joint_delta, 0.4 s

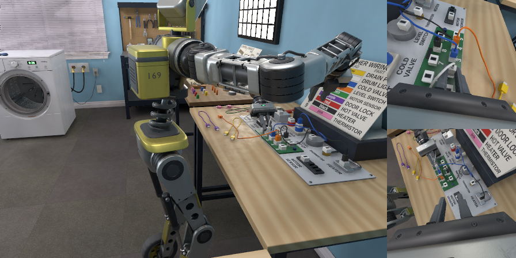R joints 99 86 -89 108 118 -73 -44, 415 -321 274, 26 52 -81, 90 -44 0, 28. L joints 57 22 -76 71 109 -57 -74, 461 -34 46, -16 -75 -64, -98 20 0, 17. Torso joints 455. Base. Camera -287 -957 515, 35 85 -39, 92 -38 0

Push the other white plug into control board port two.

L501502500506497503502511 B500500500
